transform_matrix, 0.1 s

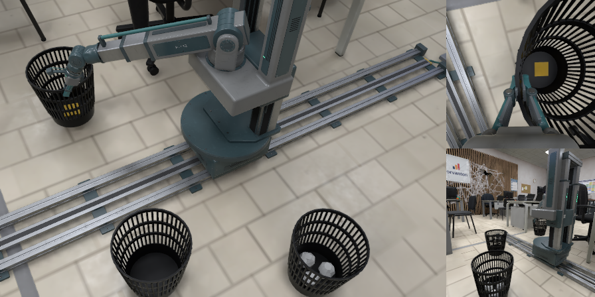R 612 -389 354, 34 -21 -92, -23 -96 13, 4. Base. Camera 860 1102 1772, -38 -49 -78, -85 52 9
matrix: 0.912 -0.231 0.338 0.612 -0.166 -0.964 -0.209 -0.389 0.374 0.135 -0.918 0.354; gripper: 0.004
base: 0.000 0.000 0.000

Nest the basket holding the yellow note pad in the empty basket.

matrix: 0.913 -0.227 0.339 0.612 -0.158 -0.963 -0.218 -0.386 0.376 0.146 -0.915 0.358; gripper: 0.000
